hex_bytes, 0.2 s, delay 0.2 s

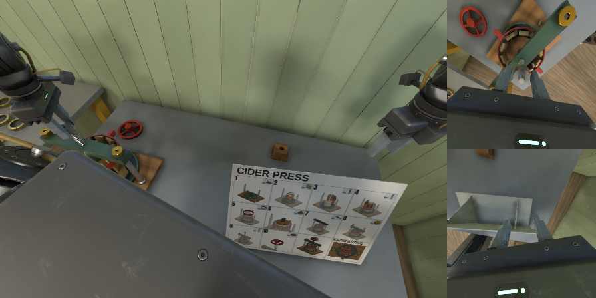R 381 370 257, 1 100 0, 98 0 18, 46. L -432 394 344, 0 100 0, 22 0 -98, 39. Base. Camera 683, 0 82 57, 100 0 0

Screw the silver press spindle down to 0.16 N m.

80080080080080080094A800800800800800800BBA800800800
